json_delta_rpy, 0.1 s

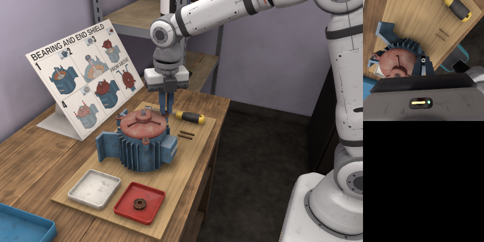R 565 18 157, -1 0 -100, -70 -72 0, 9. Camera 227 622 602, 35 -74 -57, -89 -46 5

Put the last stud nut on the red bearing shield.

{"arm": {"position": {"x": 0.0, "y": -0.1, "z": 0.0}, "rotation": {"roll": 0.2, "pitch": 0.0, "yaw": -12.3}, "grip": 0.00}}
